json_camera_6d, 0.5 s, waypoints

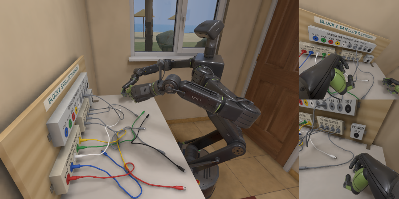R -167 -18 1177, 11 99 -3, -97 10 -23, 10, tips 17 29 106, 17 64 108, 7 43 74, -10 41 63, -22 40 57. L -72 -32 754, -31 15 94, 93 -15 34, 10, tips 18 -30 106, 17 -65 108, 6 -43 74, -10 -40 66, -21 -39 60. Base. Camera 574, 3 -89 -45
{"right": {"position": [-0.167, -0.018, 1.177], "rotation": [0.230, -0.058, -0.971, -0.967, 0.098, -0.235], "gripper": 0.010, "thumb": [0.017, 0.029, 0.106], "index": [0.017, 0.064, 0.108], "middle": [0.007, 0.043, 0.074], "ring": [-0.010, 0.041, 0.063], "little": [-0.022, 0.040, 0.057]}, "left": {"position": [-0.072, -0.032, 0.754], "rotation": [-0.187, -0.978, 0.096, 0.931, -0.146, 0.335], "gripper": 0.010, "thumb": [0.018, -0.030, 0.106], "index": [0.017, -0.065, 0.108], "middle": [0.006, -0.043, 0.074], "ring": [-0.010, -0.040, 0.066], "little": [-0.021, -0.039, 0.060]}, "base": [0.000, 0.000, 0.000]}

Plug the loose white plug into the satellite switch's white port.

{"right": {"position": [-0.167, -0.018, 1.177], "rotation": [0.226, -0.058, -0.972, -0.969, 0.092, -0.231], "gripper": 0.010, "thumb": [0.017, 0.029, 0.106], "index": [0.017, 0.064, 0.108], "middle": [0.006, 0.044, 0.074], "ring": [-0.010, 0.040, 0.066], "little": [-0.022, 0.040, 0.057]}, "left": {"position": [-0.072, -0.032, 0.754], "rotation": [-0.186, -0.978, 0.095, 0.932, -0.144, 0.334], "gripper": 0.010, "thumb": [0.018, -0.029, 0.106], "index": [0.017, -0.066, 0.108], "middle": [0.006, -0.043, 0.074], "ring": [-0.010, -0.040, 0.066], "little": [-0.021, -0.039, 0.060]}, "base": [0.000, 0.000, 0.000]}
